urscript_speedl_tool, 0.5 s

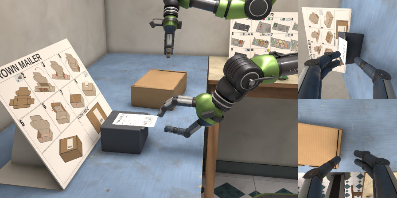R 81 303 1356, -4 100 4, 7 -4 100, 31, tips 0 -25 146, 12 24 147, -12 24 147. L 47 370 817, -93 34 17, 33 94 -6, 33, tips 0 25 146, 12 -24 146, -12 -25 147. Base. Camera 1252, 0 35 94, 100 1 0

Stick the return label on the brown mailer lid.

speedl(in_tool([0.000, 0.000, 0.000, 0.00, 0.00, 0.00]), a=5) # right
rq_move(191) # right
set_thumb([0.000, 0.000, 0.000]) # right
set_index([0.000, 0.000, 0.000]) # right
set_middle([0.000, 0.000, 0.000]) # right
speedl(in_tool([0.000, -0.015, 0.049, 0.00, 0.00, 0.00]), a=5) # left
rq_move(188) # left
set_thumb([0.000, 0.000, 0.000]) # left
set_index([0.000, 0.000, 0.000]) # left
set_middle([0.000, 0.000, 0.000]) # left
set_base([0.000, 0.000, 0.000])
